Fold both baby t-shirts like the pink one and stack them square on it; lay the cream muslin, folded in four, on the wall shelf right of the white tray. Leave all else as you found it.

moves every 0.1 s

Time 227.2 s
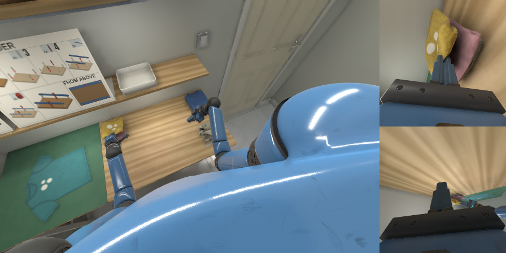C560 R497684367438579501498500400000e541650287 L367695347451547573526588461004e437651236

L504496494500497500500
L504498494500497500500
L504501493
L504502494500499500500
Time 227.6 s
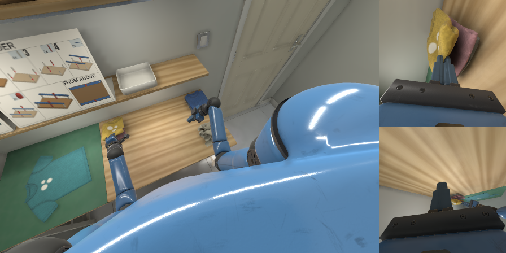C560 R497684367438579501498500400000e541650287 L369694344448547571528588462004e439652234

L502501496500499500500
L501500498
hold
hold
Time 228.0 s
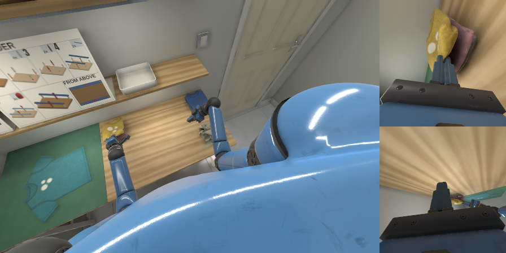C560 R497684367438579501498500400000e541650287 L370695343447547571528588462004e440652233

L501502500
L501503499
L500504499499501499500
L500505499
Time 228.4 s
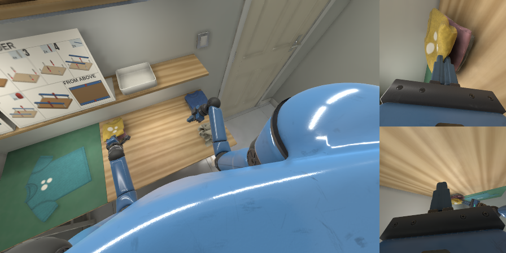C560 R497684367438579501498500400000e541650287 L370696342448548571528588461004e439652233

L501505499499501499500
L501506499499502499500
L501506499
L501505499500501499500
